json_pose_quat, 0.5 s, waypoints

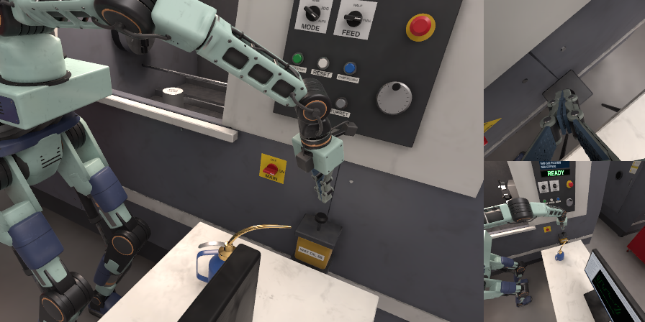R 705 179 133, 20 34 -92, 86 -51 0, 0. Camera 757 -557 612, -30 81 -50, 92 38 7
{"arm": {"position": [0.705, 0.179, 0.133], "rotation": [0.098, -0.852, -0.483, -0.175], "gripper": 0.000}}

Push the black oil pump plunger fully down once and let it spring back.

{"arm": {"position": [0.711, 0.185, 0.095]}}
